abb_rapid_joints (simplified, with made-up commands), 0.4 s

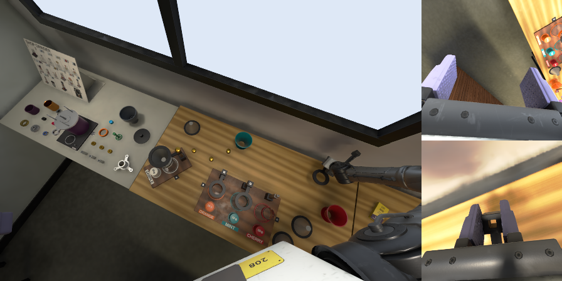R joints -2 75 -72 80 -12 -33 -30, 186 -683 116, 31 -48 -82, -84 -54 0, 26. L joints 9 90 11 133 104 -105 45, 313 410 622, 0 0 -100, 0 -100 0, 94. Torso joints 639. Base. Head -20 69. Camera 213 -19 962, 34 -12 -93, -34 -94 0
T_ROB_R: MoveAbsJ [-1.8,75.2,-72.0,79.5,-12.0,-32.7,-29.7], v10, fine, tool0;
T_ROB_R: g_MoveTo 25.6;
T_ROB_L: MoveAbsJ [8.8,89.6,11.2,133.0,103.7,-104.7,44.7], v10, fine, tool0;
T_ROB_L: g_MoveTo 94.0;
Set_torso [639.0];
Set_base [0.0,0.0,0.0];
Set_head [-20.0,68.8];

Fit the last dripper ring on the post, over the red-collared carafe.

T_ROB_R: MoveAbsJ [-4.1,80.6,-72.6,100.9,-12.0,-47.9,-32.1], v300, fine, tool0;
T_ROB_R: g_MoveTo 0.5;
Set_base [0.0,-0.1,0.0];
Set_head [-19.9,68.8];
